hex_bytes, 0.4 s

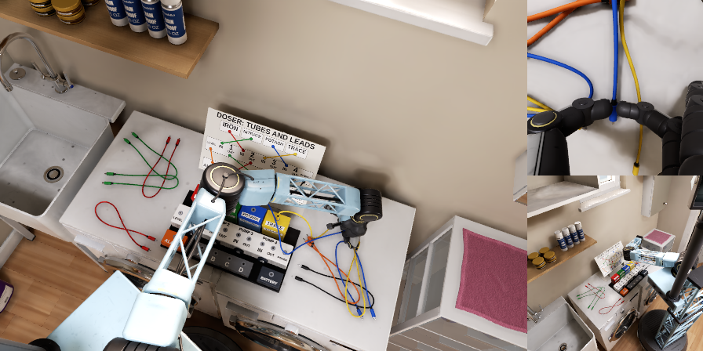R 362 1384 527, -5 100 7, -26 -8 96, 4, tips 0 -16 159, 30 107 171, 0 11 160, -30 102 173. Base. Camera 1401, 4 88 48, 100 -5 0

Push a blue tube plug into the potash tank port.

80680D77E800800800FFF8008008008008008008008008008007C880E800800800
